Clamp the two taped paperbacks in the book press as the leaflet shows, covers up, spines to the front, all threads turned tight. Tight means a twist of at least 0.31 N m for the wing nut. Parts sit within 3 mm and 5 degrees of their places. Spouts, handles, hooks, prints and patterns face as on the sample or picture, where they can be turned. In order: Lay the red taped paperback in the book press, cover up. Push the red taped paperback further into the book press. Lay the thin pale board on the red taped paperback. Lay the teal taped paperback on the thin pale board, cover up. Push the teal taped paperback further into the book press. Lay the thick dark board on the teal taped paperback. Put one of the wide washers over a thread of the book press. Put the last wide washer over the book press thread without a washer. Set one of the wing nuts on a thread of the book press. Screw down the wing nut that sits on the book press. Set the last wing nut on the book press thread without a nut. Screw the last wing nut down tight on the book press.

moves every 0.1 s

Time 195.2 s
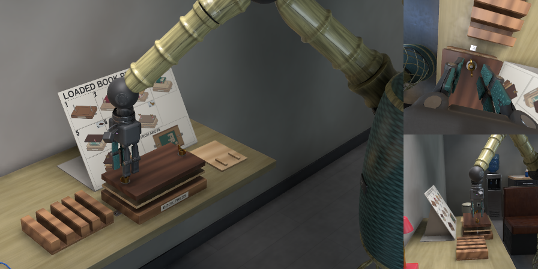C529 R449741647499600500434500575040e541607652

R512464488506500506500
R521469480510500510500
R524472477511500512500
R521477479510500510500
R515485487507500507500
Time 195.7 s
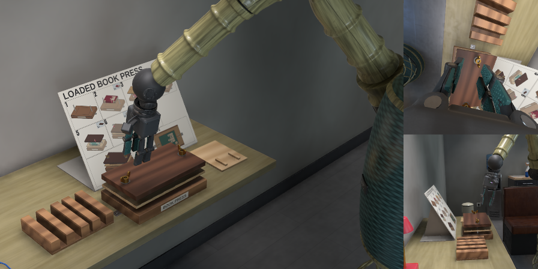C529 R459727637483597516436477573040e559591628

R509492493505500504500
R504496496502501502500
hold
R500500500500500500500
hold
